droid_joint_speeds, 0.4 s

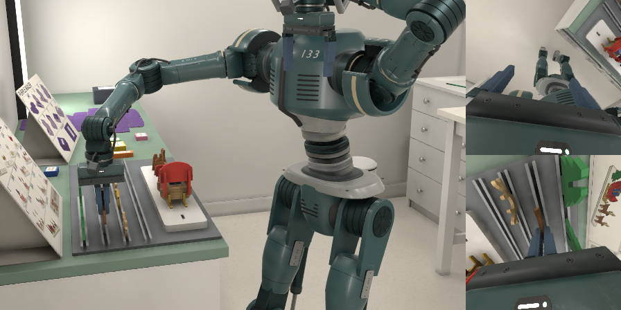R joints 83 35 -101 73 -91 74 -28, 550 -231 65, 0 0 -100, 91 -40 0, 5. L joints 135 49 -82 126 -40 104 -95, 237 166 431, 0 0 -100, 0 -100 0, 110. Torso joints 480. Base. Camera 1205 1122 620, -60 -75 -27, -78 62 -1

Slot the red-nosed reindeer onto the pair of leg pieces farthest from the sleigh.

[0.19, 0.72, 0.00, 0.88, -0.05, 0.14, 0.15, 1.00, 0.00, 0.01, 0.00, 0.00, 0.00, 0.00, 0.00, 0.00, 0.000, 0.000, 0.000, 0.000]
